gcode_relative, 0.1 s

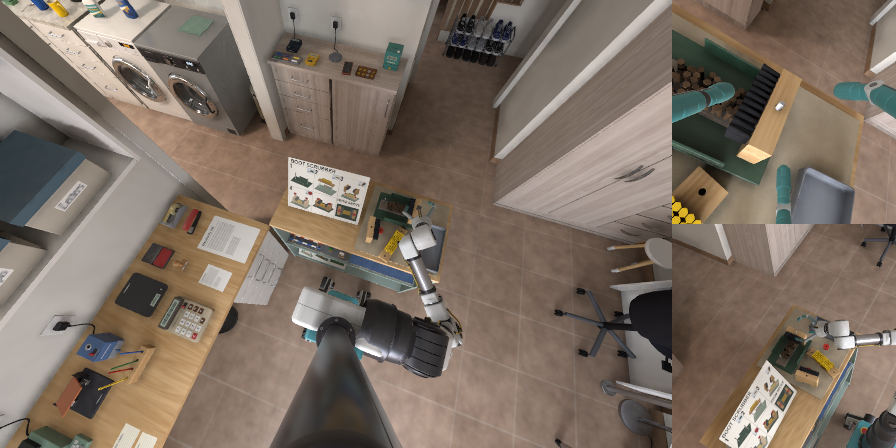R 607 -219 159, 74 0 -67, 0 -100 0, 104, tips 0 -58 199, 51 29 199, -51 29 199. Base. Camera 27 11 1185, 34 13 -93, 34 -94 0

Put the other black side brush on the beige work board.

G91 G1 X6.4 Y0.0 Z-13.4 A0.0 B0.0 C0.0 S103.8
